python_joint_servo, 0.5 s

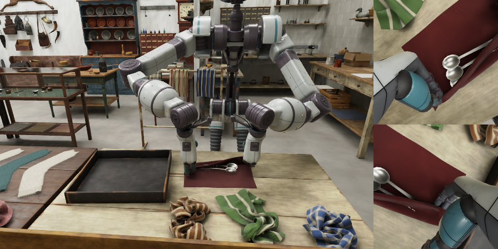R joints 80 44 -85 91 80 -86 47, 588 -200 856, -75 0 -66, 66 0 -75, 92, tips 21 0 153, 29 112 155, 6 114 153. L joints 57 24 -53 92 57 -109 52, 559 45 856, -76 0 -65, -65 0 76, 0, tips 21 -50 153, 29 -62 155, 6 -60 154. Torso joints 534. Base. Camera 1575 -107 1402, -93 -11 -36, -11 99 -2
right.servo_j([1.388, 0.767, -1.484, 1.582, 1.401, -1.496, 0.816])
right.gripper.move(0.092)
right.move_thumb(0.021, 0.000, 0.153)
right.move_index(0.029, 0.112, 0.155)
right.move_middle(0.006, 0.114, 0.153)
left.servo_j([0.994, 0.418, -0.928, 1.601, 0.998, -1.903, 0.903])
left.gripper.move(0.000)
left.move_thumb(0.021, -0.050, 0.153)
left.move_index(0.029, -0.062, 0.155)
left.move_middle(0.006, -0.060, 0.154)
torso.move(0.534)
base.move(0.000, 0.000, 0.000)

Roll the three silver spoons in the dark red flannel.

right.servo_j([1.382, 0.750, -1.487, 1.540, 1.418, -1.502, 0.788])
right.gripper.move(0.119)
right.move_index(0.033, 0.144, 0.146)
right.move_middle(0.005, 0.144, 0.150)
left.servo_j([1.005, 0.413, -0.927, 1.592, 0.998, -1.906, 0.900])
left.move_thumb(0.023, -0.064, 0.148)
left.move_index(0.029, -0.051, 0.151)
left.move_middle(0.007, -0.056, 0.152)
torso.move(0.532)
